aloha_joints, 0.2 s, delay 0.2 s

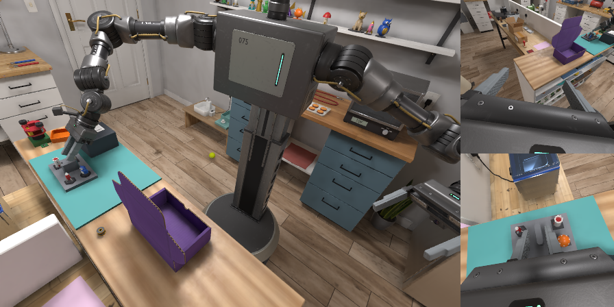R joints 86 62 -116 104 -29 -38 -55, 602 -447 970, 66 -11 -74, -16 -99 0, 31. L joints -33 60 59 115 -65 24 -130, 403 494 1154, 68 -60 -42, -71 -68 -17, 110. Torso joints 842. Base. Camera 816 311 1510, -68 -37 -63, -54 83 9
[-0.583, 1.050, 1.027, 2.006, -1.131, 0.423, -2.273, 1.00, 1.504, 1.080, -2.018, 1.811, -0.502, -0.655, -0.954, 0.28, 0.842, 0.000, 0.000, 0.000]

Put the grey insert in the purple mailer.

[-0.583, 1.050, 1.028, 2.007, -1.132, 0.424, -2.273, 1.00, 1.445, 1.032, -2.066, 1.730, -0.380, -0.643, -0.995, 0.28, 0.842, 0.000, 0.000, 0.000]
